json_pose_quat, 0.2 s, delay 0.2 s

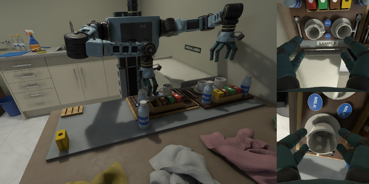R 343 -23 81, -1 -1 -100, 97 25 -1, 59, tips 19 -38 131, 19 38 131, -19 37 131, -19 -38 131. L 390 398 222, 0 0 -100, -5 -100 0, 79, tips 19 48 131, 19 -47 132, -19 -48 131, -19 48 131. Base. Camera 984 -259 420, -86 25 -45, 30 95 -4
{"right": {"position": [0.343, -0.023, 0.081], "rotation": [0.001, -0.613, -0.790, 0.006], "gripper": 0.059, "thumb": [0.019, -0.038, 0.131], "index": [0.019, 0.038, 0.131], "middle": [-0.019, 0.037, 0.131], "ring": [-0.019, -0.038, 0.131]}, "left": {"position": [0.390, 0.398, 0.222], "rotation": [0.001, -1.000, 0.024, -0.001], "gripper": 0.079, "thumb": [0.019, 0.048, 0.131], "index": [0.019, -0.047, 0.132], "middle": [-0.019, -0.048, 0.131], "ring": [-0.019, 0.048, 0.131]}, "base": [0.000, 0.000, 0.000]}

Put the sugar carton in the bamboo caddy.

{"right": {"position": [0.361, -0.063, 0.148], "rotation": [0.001, -0.618, -0.786, 0.005], "gripper": 0.064, "thumb": [0.019, -0.040, 0.131], "index": [0.019, 0.041, 0.132], "middle": [-0.019, 0.040, 0.132], "ring": [-0.019, -0.039, 0.131]}, "left": {"thumb": [0.019, 0.048, 0.132], "index": [0.019, -0.047, 0.131]}}
